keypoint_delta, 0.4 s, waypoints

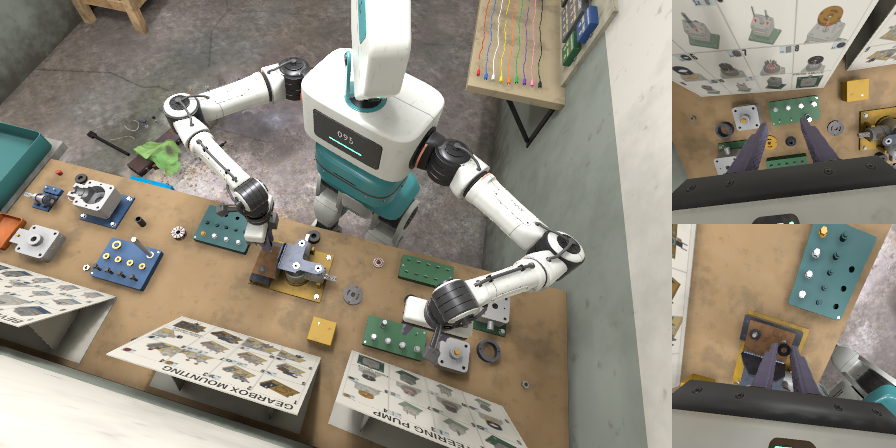R -178 984 461, 0 100 0, 11 0 99, 24. L 215 878 183, 0 100 0, -96 0 27, 60. Base. Camera 1090, 2 88 47, 100 -2 0

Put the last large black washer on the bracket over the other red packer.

R500514500500501505500501496 L500500500500500500500500500 B500500500
